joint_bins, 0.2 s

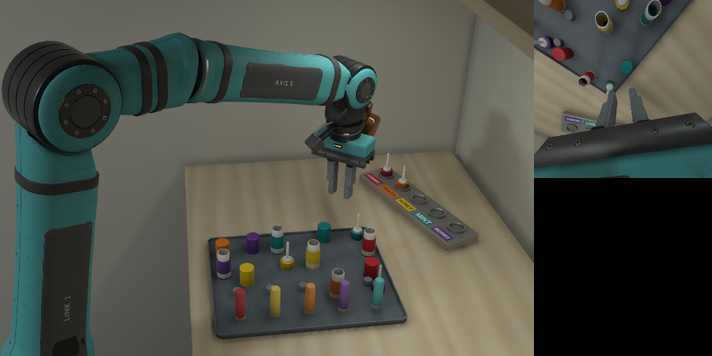R joints -48 6 103 0 71 -17, 488 480 112, 0 0 -100, -91 42 0, 22. Camera 486 -692 823, -10 86 -51, 99 12 0

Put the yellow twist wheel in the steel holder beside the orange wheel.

129 113 148 128 123 127 52
